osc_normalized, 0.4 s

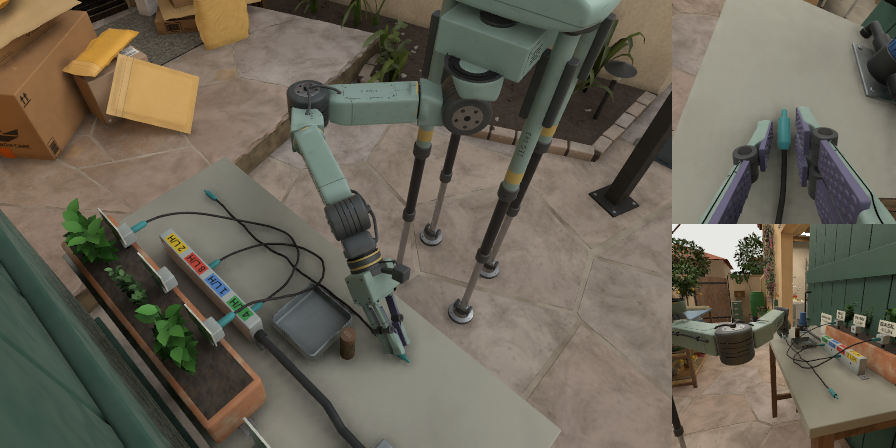R 752 173 878, 30 70 -64, 94 -9 34, 21. Base. Camera 1126 325 1709, -49 -38 -78, -61 79 0

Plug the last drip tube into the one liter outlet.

[0.005, 0.004, -0.024, 0.000, 0.000, 0.000, 1.00, 0.000, 0.000, 0.000]
